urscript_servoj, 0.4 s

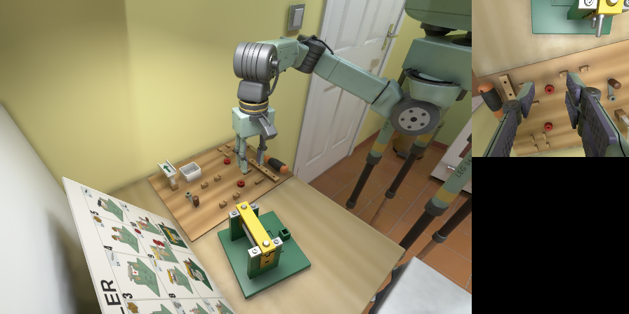R joints 52 108 -79 97 -71 98 -50, 727 -9 160, 0 0 -100, 99 12 0, 40. Torso joints 585. Base. Camera 895 415 532, -22 -75 -62, -96 29 -1
servoj([0.9135, 1.8880, -1.3791, 1.6853, -1.2340, 1.7123, -0.8666])
rq_move(169)
set_torso([0.585])
set_base([0.000, 0.000, 0.0000])

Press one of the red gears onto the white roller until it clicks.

servoj([1.1127, 1.8425, -1.3631, 1.7649, -1.2629, 1.7171, -0.9902])
set_base([0.000, 0.000, 0.0001])
